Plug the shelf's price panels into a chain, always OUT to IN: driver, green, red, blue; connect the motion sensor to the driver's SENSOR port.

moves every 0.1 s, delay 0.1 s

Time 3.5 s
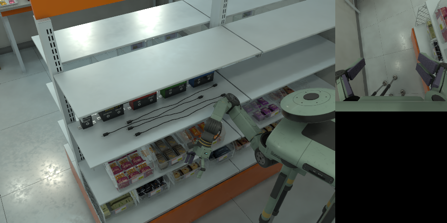C542 R535813489465585460468529590120e591793591

hold
R500497500
R500491500e500491500
R500485500e500484500
R500483500e500482500
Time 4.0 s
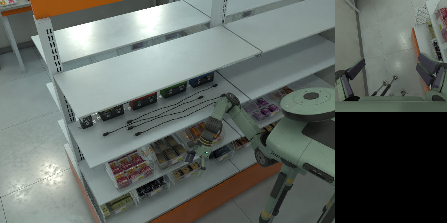C542 R535811489465585460468529590120e591791591

R500489500e500488500
hold
hold
hold
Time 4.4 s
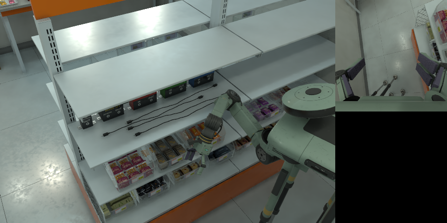C542 R535807489465585460468529590120e591786591

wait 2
B500502500
B501506500
B503511500
B504516500
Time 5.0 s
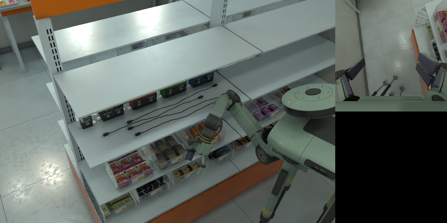C542 R534807488465585460468529590120e590786590

B505521500
B505526500
B506529500
R500500500 B507532500
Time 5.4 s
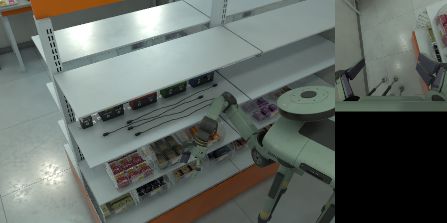C542 R527807483465585460468529590120e583786585

B508536500
B508538500
B509541499
B509542499
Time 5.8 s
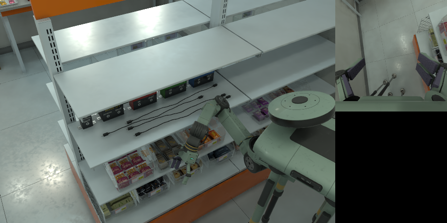C542 R515807474465585460468529590120e571786576

B509543500
B509544500
B510546500
B510545500
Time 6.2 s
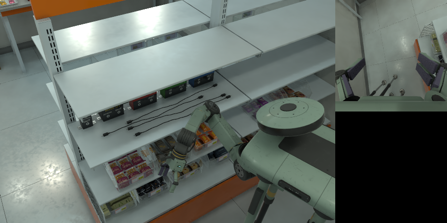C542 R500807463465585460468529590120e557786565

B510544500
B509542500
B508539500
B508537500
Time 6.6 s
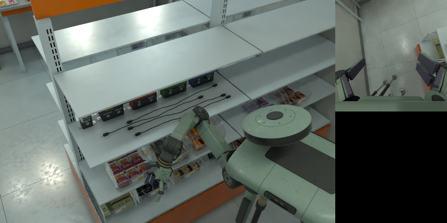C542 R485807451465585460468529590120e542786553

B507535499
B507532499
B506527500
B505523500
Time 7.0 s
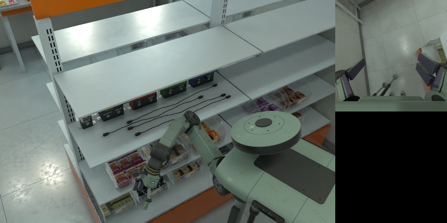C542 R473807442465585460468529590120e530786544

B504519500
B503514500
B502510500
hold
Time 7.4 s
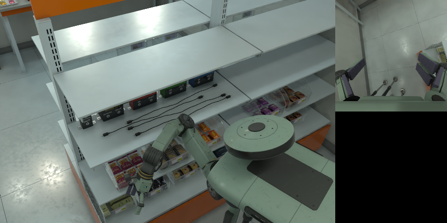C542 R466807437465585460468529590120e523786539

hold
hold
hold
hold
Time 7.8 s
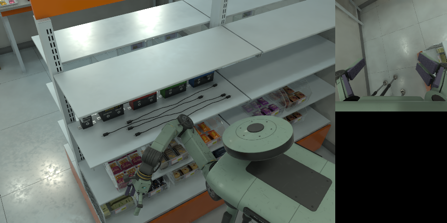C542 R465807437465585460468529590120e522786538

hold
hold
R491503508503502504460
R480507517506505509460
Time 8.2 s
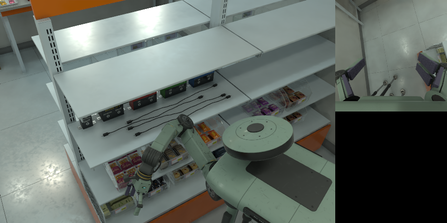C542 R465807437464585461468528590120e522786538

R470508528509508514460
R464506535510511518460
R461502543511513522460
R462497550512513525460e524500510
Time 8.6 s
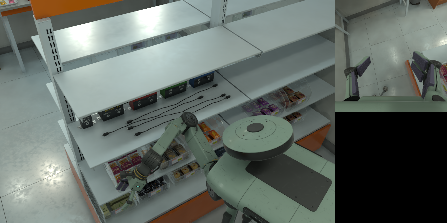C542 R452810449442578477476510596096e527784540

R468492556514509526460
R476489559518505526460
R488490559523499521460
R498494556526494515460
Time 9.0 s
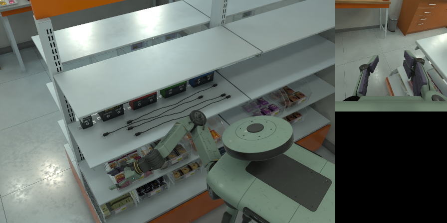C542 R439807472417555499487482597060e539785545

R507499552528489509500e558503510
R514503545527486504500e562498505
R520506540526483501500e567493499
R524506537523482499500e567489492
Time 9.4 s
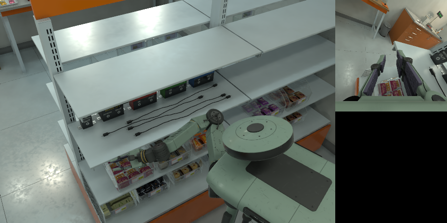C542 R443807493410544503475444579024e562786550

R525503532517483498500e562486487
R525500528510484498500e557478480
R525497526507485498500e549480479
R525489529499489498500e539512490
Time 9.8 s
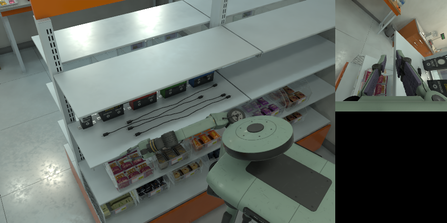C542 R453808506412547491457430557024e589780545

R526478531488493498500e529548502
R527472534479497497500e521555504
R527473537475504496500e517534498
R525477539475510495500e518513493
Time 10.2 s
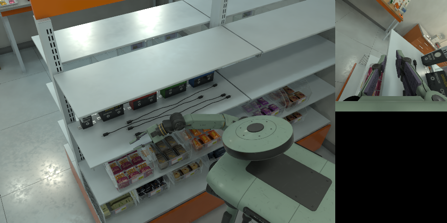C542 R466797522414545476452447570024e605795542

R523481537478513494500e518501491
R521485532481512494500e513497492
R517489525485510495500e511496493
R512493517490507497500e509496494
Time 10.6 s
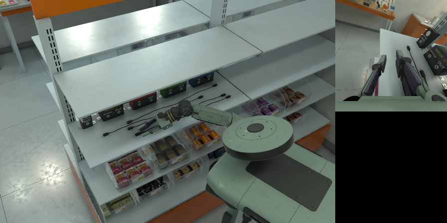C542 R474791535414545477461470587024e610795539

R506497508
R501499502499501500500
hold
hold
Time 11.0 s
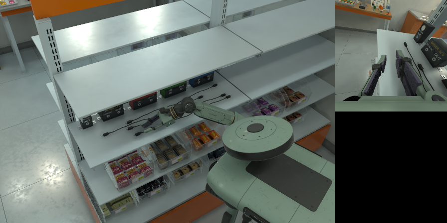C542 R476790538414545478465476591024e613794538

R494500509502498499500
R488499519503496498500
R481500530504495498500
R476501536505494498500
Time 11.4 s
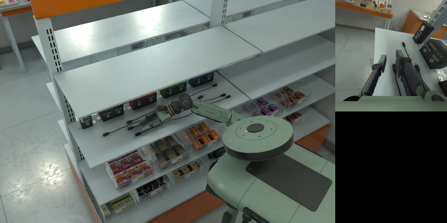C542 R473789543415547476461475589024e609794540

R472504543507493497500
R470509546507492497500
R472514543506493497500
R477519535505495498500
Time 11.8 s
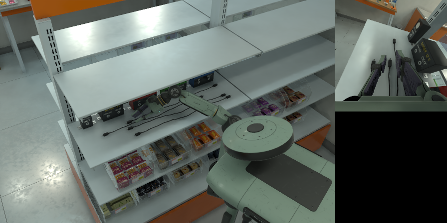C542 R460793563421553471449468580024e585796549

R485521524504497499500
R491520514
R496512507502500500500
hold
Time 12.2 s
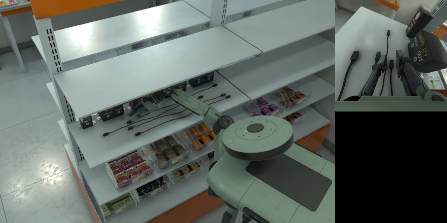C542 R455800570422555470446466577024e579799551

hold
hold
R499505503500501500500
R498510505499502500500
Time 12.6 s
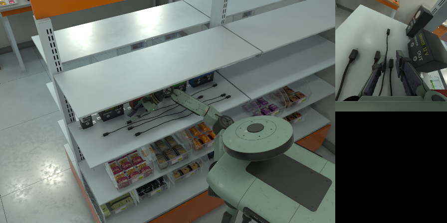C542 R455800570422555471446465577024e579799551

R497513505
R497511504500501500500
R498509503
R498508503
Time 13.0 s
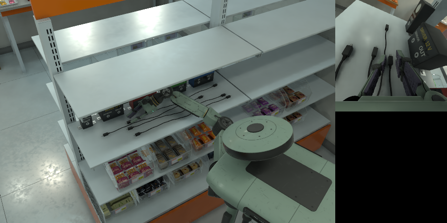C542 R454805572421555472448466578024e578801551

R499507502
R499506502
hold
hold
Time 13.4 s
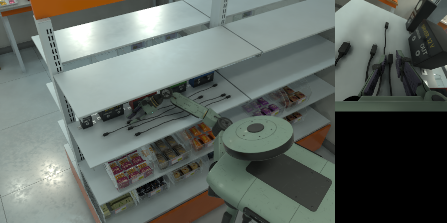C542 R454807573421555472448466578024e578803551

R500503501500500499476
hold
hold
hold
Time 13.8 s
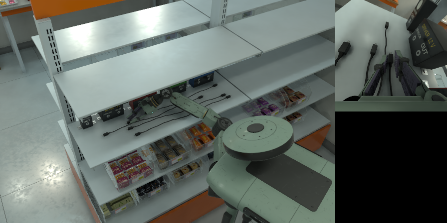C542 R454807573422555471448466578014e578803551

hold
hold
hold
hold
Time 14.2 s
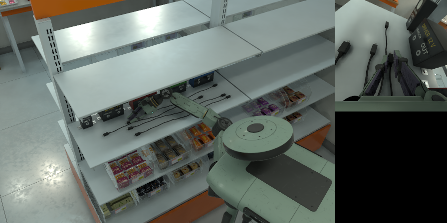C542 R454807573422555471448466578013e578803551

hold
hold
hold
Re497506501
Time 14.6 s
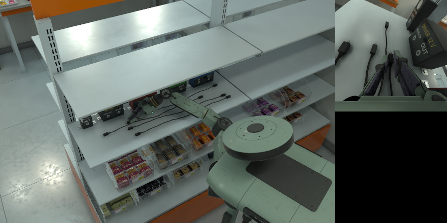C542 R454807573422555471448466578013e578803551

Re494515502
R500500500
R500497499e497507501
R501490497500502500500
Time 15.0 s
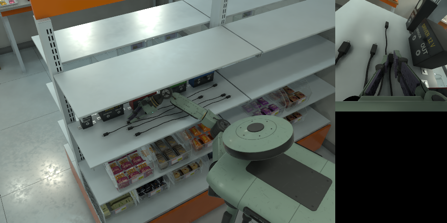C542 R454807573422555472448466578012e577806551

R502484493499505500500
R504479490498510500500
R505480488496515501500
R505482486495519501500
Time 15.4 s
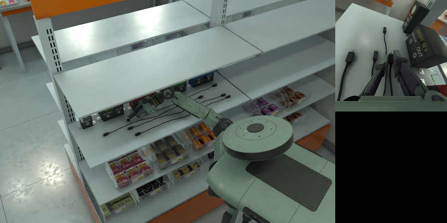C542 R455800570419555479456468584012e580804551

R504485486494522501500
R502488486494524501500
R501491487493524501500
R500495489493523501500
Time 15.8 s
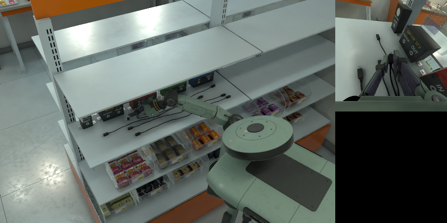C542 R456795564415553502486475596012e591793547

R499497490492523502500
R498498492492523502500e501469489
R497499494491524502500e493485497
R496500497491524503500e485499505
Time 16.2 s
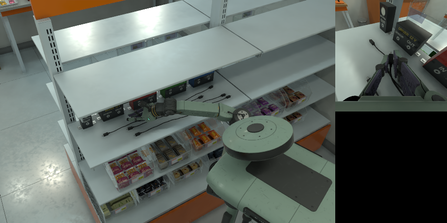C542 R456793560419553524520486597012e595776541

R495501500491524503500e479505509
R493503501491524504500e475501508
R492504503491523504500e473494505
R491506505491523504500e469502508
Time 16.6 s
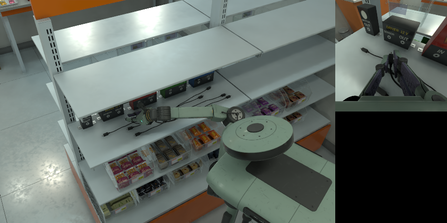C542 R453794560428553544552500586012e588776544

R490507508490523504500e465506509
R488510511491522505500
R487510514492520505500
R487510515494516504500
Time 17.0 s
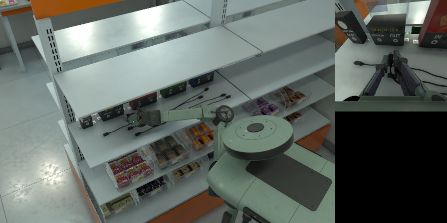C542 R449797564441556558576514564012e574777547

R488511517495512503500
R491509513497507502500
R496504506
R500501501
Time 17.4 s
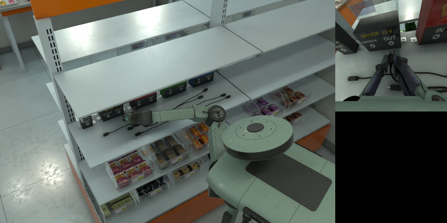C542 R444801570448558563584521551012e565778547

hold
hold
hold
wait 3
R496499506
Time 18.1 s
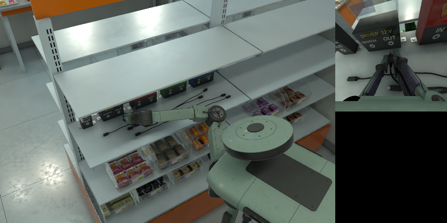C542 R444801570448557563584521551012e565778547

R493499512
R492500514
R493500513
R495499510
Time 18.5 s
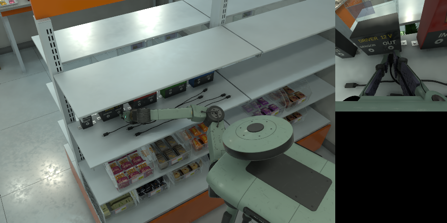C542 R442801574448558563584521551012e563779548

R496499507
R497500505
R497500505
R497500505
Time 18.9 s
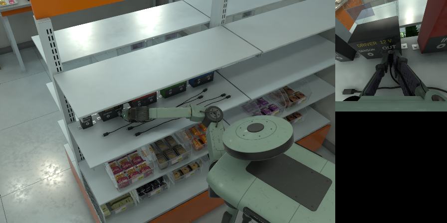C542 R440801577448558563584521551012e561779548

R497501506
R496502507
R496502508
R495502509
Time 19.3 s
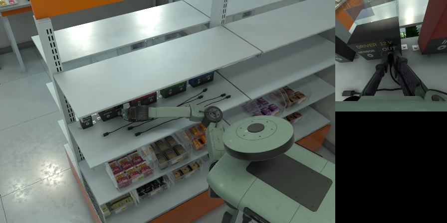C542 R439801578448558562584520551012e560780548

R494502510
hold
hold
R497503505
R499503503
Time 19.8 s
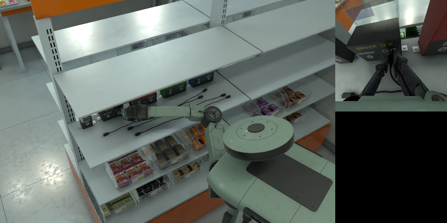C542 R439801579448559562584520551012e560780548

R500502501
R500501500
hold
hold
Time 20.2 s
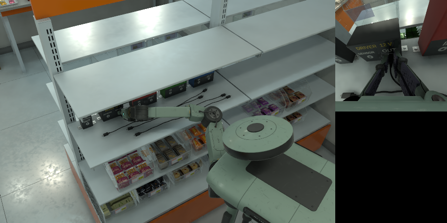C542 R439801579448557563584521551012e560780548

hold
R500501500500500500512
hold
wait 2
R501499499500500499500
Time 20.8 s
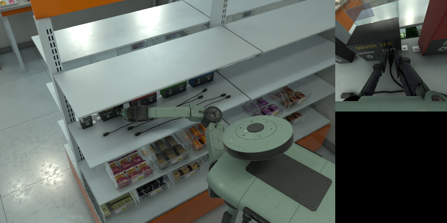C542 R439801579448557563584521551024e560780548

R506495496503498496500
R512491492507496493500
R520489493510493488500
R525490497512491484500e516494498
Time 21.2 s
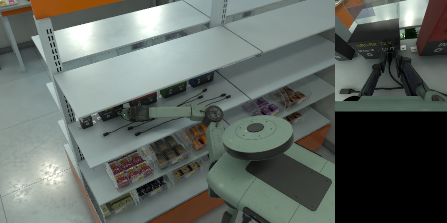C542 R441799577449557564583514554024e562777547

R529490503514490482500e520499499
R532492506514490480500e521503500
R536492509515489478500e523500498
R536494511515490477500e523503499
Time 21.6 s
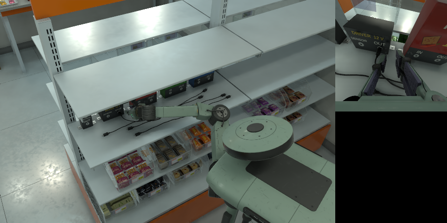C542 R455795578455556569572477566024e573776546

R537494513514490476500e524498496
R537495514513491476500e524499496
R540495516512491476500e525500495
R542496518512492475500e527495492
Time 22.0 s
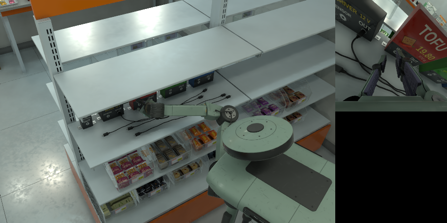C542 R469792583462556574552446567024e581776545

R541497519511492475500e525497492
R543497521510493474500e524499492
R545498523508493473500e524499491
R547497524508494472500e522503493
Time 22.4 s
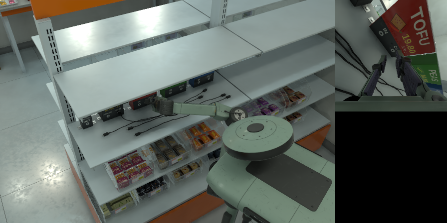C542 R487791591473555579519422560024e592775542

R549498525507495472500e522501491
R550499527505496472500e522496488
R551500528503497472500e519501491
R552500529502498473500e517500491
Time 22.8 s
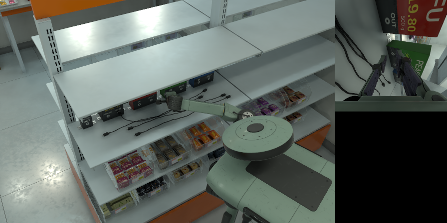C542 R510790603491554584477417551024e604775537

R552502530500499474500e515494489
R554501532499500475500e512501494
R552503531497502477500e507504498
R553506533496504478500e504498497
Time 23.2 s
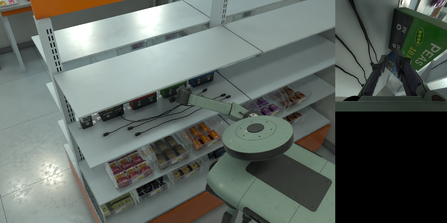C542 R529790615507554584450429550024e608775534

R551506533495505480500e499492497
R548507532494506482500e496493499
R542510530494507485500e492497503
R537513528494507487500
